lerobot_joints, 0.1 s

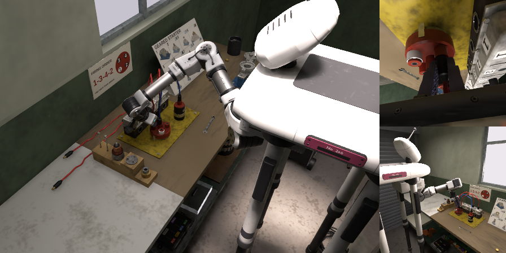R joints 45 109 -115 110 -97 91 -27, 704 -96 104, 0 -56 -83, 100 0 0, 17. Torso joints 667. Base. Camera 30 824 1145, 34 -65 -68, -87 -49 4
{"j1.pos": 44.8, "j2.pos": 108.5, "j3.pos": -115.2, "j4.pos": 110.1, "j5.pos": -96.6, "j6.pos": 90.9, "j7.pos": -27.2, "grip.pos": 15, "t1.pos": 666.7, "forward.pos": 0.0, "left.pos": 0.0, "turn_left.pos": 0.0}

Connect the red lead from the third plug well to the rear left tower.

{"j1.pos": 44.8, "j2.pos": 108.6, "j3.pos": -115.1, "j4.pos": 110.0, "j5.pos": -96.5, "j6.pos": 91.1, "j7.pos": -27.3, "grip.pos": 29, "t1.pos": 667.0, "forward.pos": 0.0, "left.pos": 0.0, "turn_left.pos": 0.0}
